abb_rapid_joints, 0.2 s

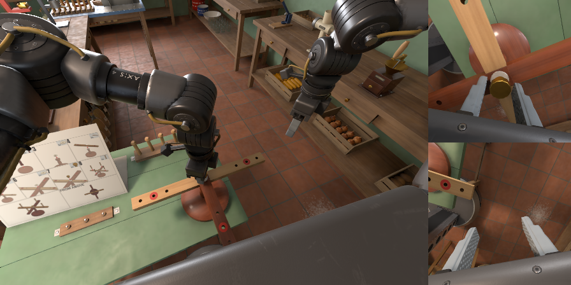R joints 131 54 -125 132 -74 17 125, 399 -357 312, 0 0 -100, 61 -79 0, 65. L joints 101 -11 -104 107 -71 6 87, 373 -57 208, 0 0 -100, 87 -50 0, 38. Torso joints 816. Base. Camera 122 -21 703, 58 -17 -80, -28 -96 0
T_ROB_R: MoveAbsJ [130.8,53.8,-125.3,131.5,-73.9,16.5,125.3], vmax, fine, tool0;
T_ROB_R: g_MoveTo 65.5;
T_ROB_L: MoveAbsJ [101.4,-10.8,-104.5,106.7,-70.9,5.9,87.4], vmax, fine, tool0;
T_ROB_L: g_MoveTo 38.4;
Set_torso [815.6];
Set_base [0.0,0.0,0.0];

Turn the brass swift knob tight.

T_ROB_L: MoveAbsJ [101.4,-10.7,-104.4,106.8,-70.9,5.9,87.5], vmax, fine, tool0;
